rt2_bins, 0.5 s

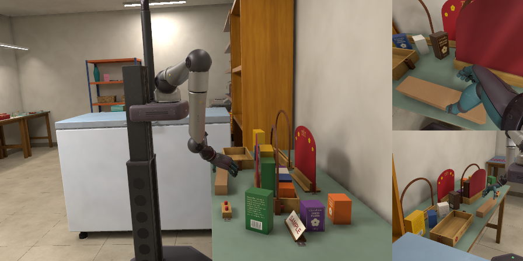R 334 -103 90, 2 57 -82, 100 -4 0, 82, tips 15 -1 125, 21 95 125, 4 95 125, -12 96 122, -28 96 107. Base. Camera 330 -1430 523, -9 98 -17, 100 8 -5

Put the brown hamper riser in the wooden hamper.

0 119 158 129 128 128 128 38 128 128 128 128 128 128 128 128 128 128 128 128 128 128 128 128 128 128
